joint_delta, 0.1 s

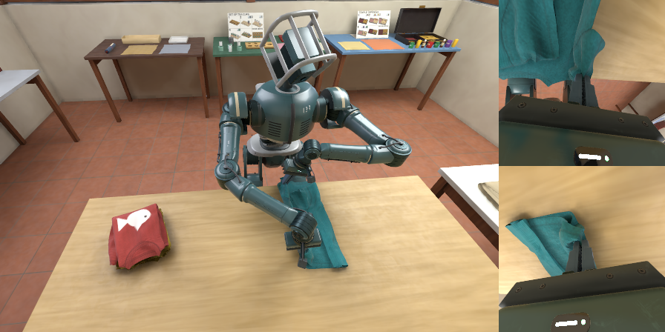R joints 79 11 -82 59 -91 87 49, 550 -32 54, -12 16 -98, -6 -99 -16, 3. L joints 85 25 -91 129 -93 69 106, 260 -26 99, -12 -34 -93, 5 -94 34, 3. Torso joints 343. Base. Camera 908 -269 842, -71 9 -70, 12 99 1

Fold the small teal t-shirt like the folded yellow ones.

R499483504482503498595498 L496560493526514468429498
